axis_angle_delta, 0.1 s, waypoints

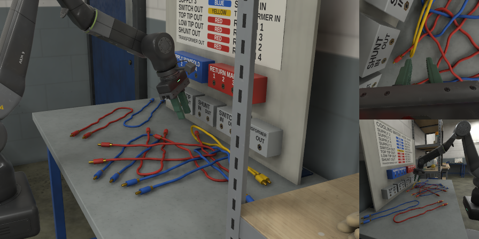R 639 -38 112, 34 -10 -94, -81 -54 -23, 28. Base. Camera 60 -1128 498, 44 84 -31, 89 -46 1

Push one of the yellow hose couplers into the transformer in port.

position: 2.6 -2.8 -1.2; rotation: -0.17 -0.38 -0.91 6.3
base: 0.0 0.0 0.0
